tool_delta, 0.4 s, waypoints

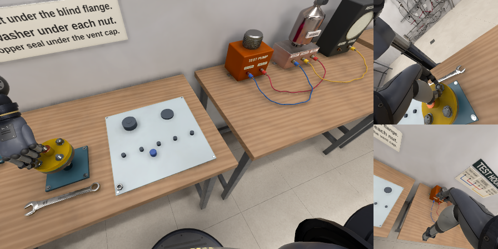R 215 97 398, 0 100 0, -17 0 99, 96, tips 15 -12 123, 21 106 124, 4 106 125, -13 107 122, -28 104 102. L -457 474 231, 0 100 0, -41 0 91, 5, tips 15 -34 124, 15 -62 125, 7 -45 62, -10 -43 56, -22 -41 51. Camera 606, 0 79 61, 100 0 0

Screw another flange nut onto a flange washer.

R501500500500500500500 L500499500500500499499t500501500i500499500m500500501r500500500l501500501
